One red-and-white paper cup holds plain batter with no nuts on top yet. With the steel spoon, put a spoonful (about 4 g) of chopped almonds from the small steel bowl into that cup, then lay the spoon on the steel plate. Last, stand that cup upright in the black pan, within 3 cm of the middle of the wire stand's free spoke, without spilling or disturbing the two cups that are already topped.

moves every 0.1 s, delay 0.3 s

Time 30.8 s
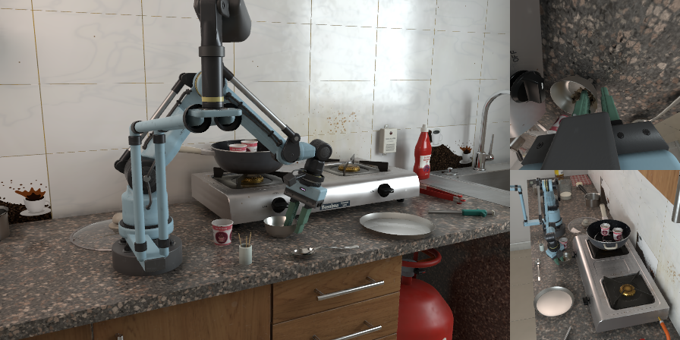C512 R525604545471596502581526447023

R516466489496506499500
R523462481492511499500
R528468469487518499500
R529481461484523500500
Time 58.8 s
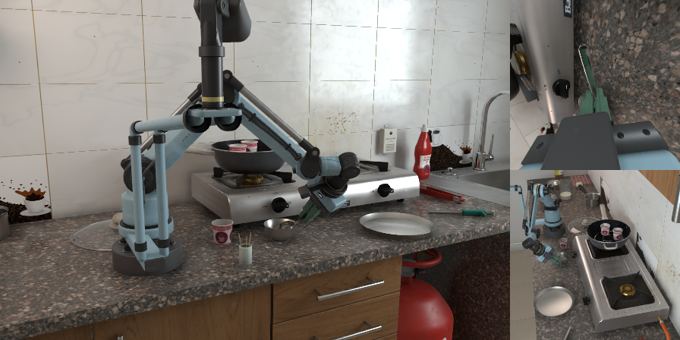C512 R534596548463575555558564450007

R500501499491504497500
R501501499491504497500
R501501498491504497500
R500500498491504497500
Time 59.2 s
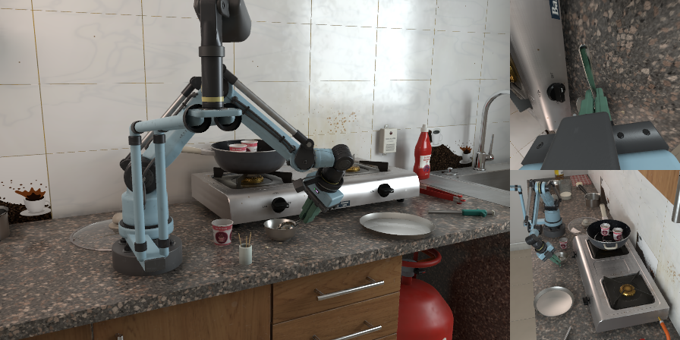C512 R534597547470583547557555439007

R500500498491504496500
R501500498491504496500
R501501498491504496500
R501501499491504497500
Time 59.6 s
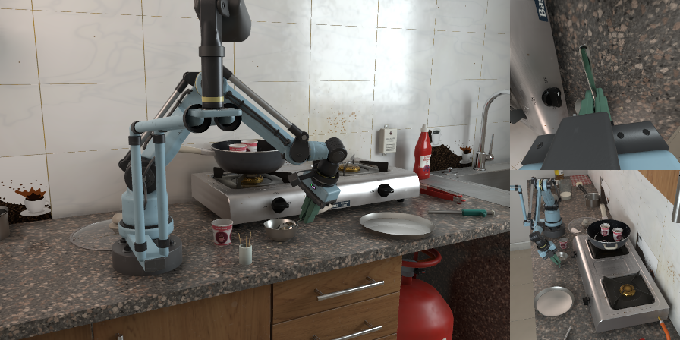C512 R534597547476590537556544429007

R500500499491504497500
R500500499491504496500
R500500498491504496500
R501500498491504496500
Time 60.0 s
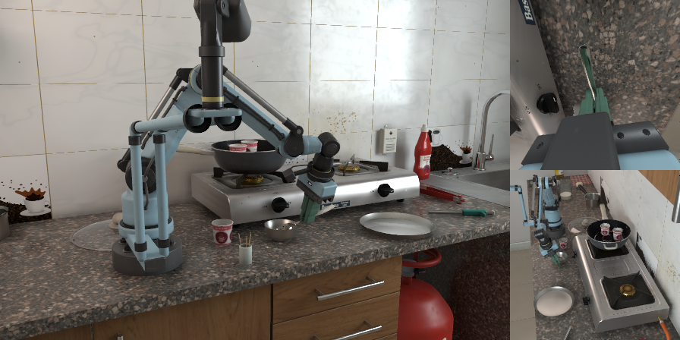C512 R535597546483595526553531421007

R501500498491504496500
R501500499491503496500
R501500499491503495500
R501499499491504495500
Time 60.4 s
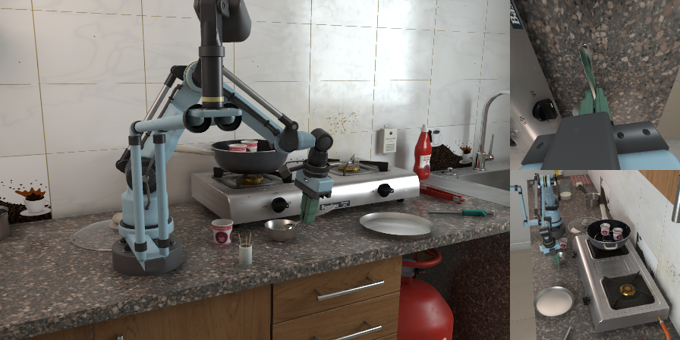C512 R535597545490598515550518415007

R500499499492504495500
R500499499492504495500
R500500499492504495500
R501500499492504495500
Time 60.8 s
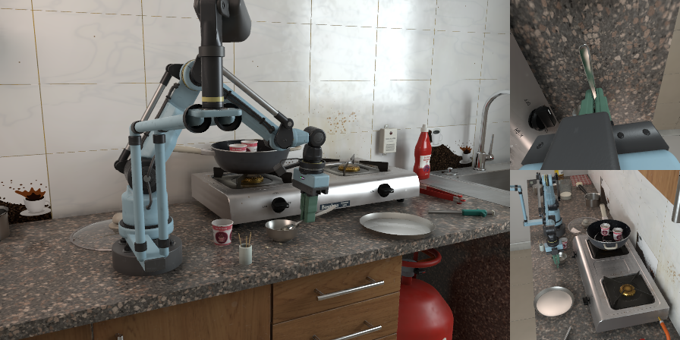C512 R535597545497600502546504411007

R501500499492504495500
R501500499490504497500
R501501499489504499500
R501502499489503501500
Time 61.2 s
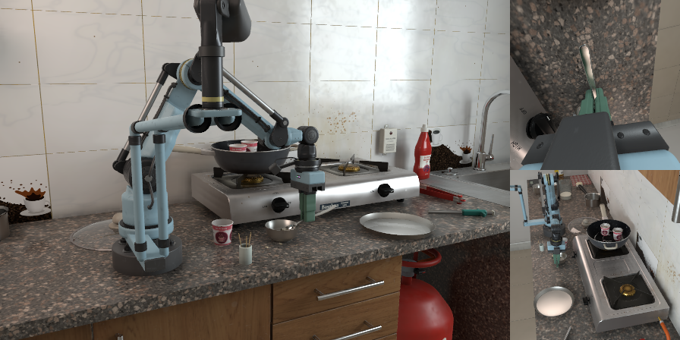C512 R535597544504600491541490409007

R501503500490503503500
R501502501491503504500
R500502503492502504500
R500501503494501505500
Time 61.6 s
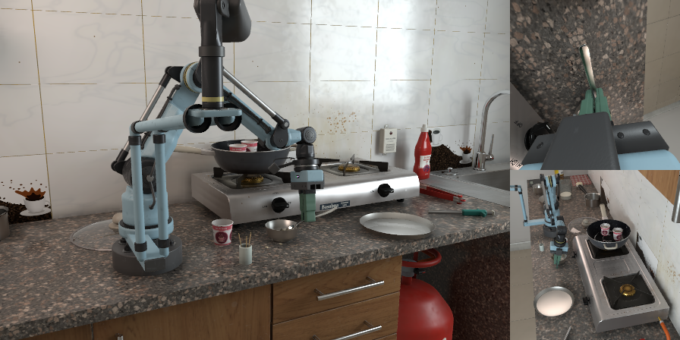C512 R536598544504597476536477410007

R500501503496500507500
R500501502498499508500
R499500502500499508500
R499499502502499509500
